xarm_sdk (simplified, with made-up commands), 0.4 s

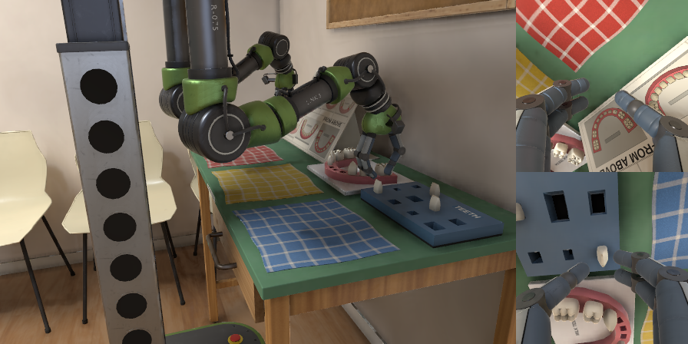R 462 -135 862, 1 0 -100, -100 2 -1, 27, tips 0 -23 145, 12 21 147, -12 21 146. L 415 354 922, 0 0 -100, 76 65 0, 28, tips 0 23 145, 12 -22 146, -12 -22 147. Base. Camera -52 -913 1147, 26 92 -30, 96 -28 -4
right.set_servo_cartesian([462.3, -135.3, 862.1, -179.6, -0.2, -91.1])
right.set_gripper_position(179)
right.move_thumb(0.0, -22.7, 145.0)
right.move_index(11.5, 20.9, 146.5)
right.move_middle(-11.5, 20.9, 146.1)
left.set_servo_cartesian([414.8, 354.3, 922.4, 180.0, -0.1, 130.2])
left.set_gripper_position(191)
left.move_thumb(0.0, 23.1, 145.2)
left.move_index(11.5, -22.1, 146.5)
left.move_middle(-11.5, -22.3, 146.6)
base.move(0.0, 0.0, 0.0)

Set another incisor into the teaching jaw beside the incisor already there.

right.set_servo_cartesian([462.2, -134.6, 841.0, -180.2, -0.1, -90.6])
right.move_thumb(0.0, -22.6, 145.0)
right.move_index(11.5, 21.0, 146.5)
right.move_middle(-11.5, 21.0, 146.0)
left.set_servo_cartesian([414.8, 354.2, 922.3, 180.0, -0.1, 130.2])
left.set_gripper_position(193)
left.move_thumb(0.0, 23.5, 145.1)
left.move_index(11.5, -22.2, 146.4)
left.move_middle(-11.5, -22.4, 146.6)
base.move(-0.1, 0.0, 0.0)
